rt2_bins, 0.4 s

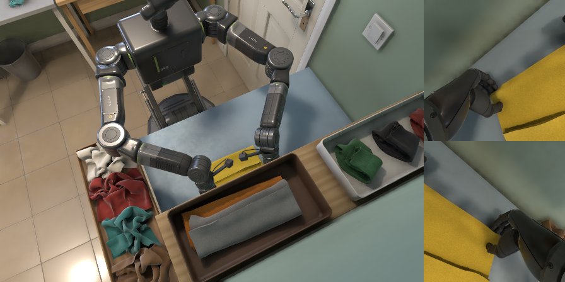R 684 -98 15, -4 0 -100, 100 -3 -4, 34, tips 15 23 124, 21 72 125, 4 71 125, -12 70 122, -27 75 110. L 692 127 16, -4 0 -100, -100 3 4, 32, tips 15 -23 124, 21 -70 125, 4 -70 125, -13 -70 121, -28 -72 109. Base. Camera 844 -173 1043, -36 16 -92, 46 89 -3

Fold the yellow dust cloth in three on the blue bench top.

0 125 128 129 128 128 128 197 128 131 128 128 124 128 128 124 128 128 123 128 128 125 128 124 128 128 128 128 128 206 128 124 128 128 133 128 128 133 128 128 133 128 128 133 128 128 128 128
